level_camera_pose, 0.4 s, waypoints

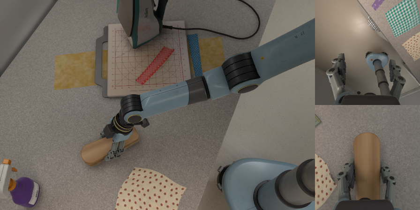R -179 1030 322, -45 86 -24, -46 1 89, 60. L 92 833 -194, 0 100 0, -36 0 93, 104. Camera 1054, -1 91 42, 100 1 0
R455758330455586476454501589060 L523708201500600500464500593104

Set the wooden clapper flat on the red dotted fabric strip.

R463745346457586472447501584051 L523708202500600500464500593104
